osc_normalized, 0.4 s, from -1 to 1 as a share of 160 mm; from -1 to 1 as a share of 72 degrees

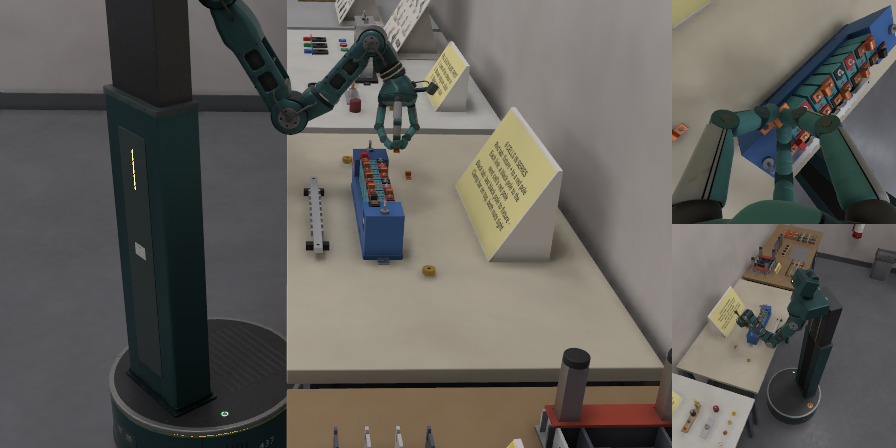R 311 -365 145, -35 -38 -86, -92 30 24, 5, tips 0 -15 152, 3 2 150, -12 7 152. Base. Camera -1078 -1662 856, 61 66 -44, 74 -67 3

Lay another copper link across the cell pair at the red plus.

[-0.244, 0.000, -0.051, 0.010, 0.007, 0.036, 1.00, 0.000, 0.000, 0.000, 0.000, 0.000, 0.000, -0.006, 0.000, 0.000, 0.000, 0.000, 0.000]
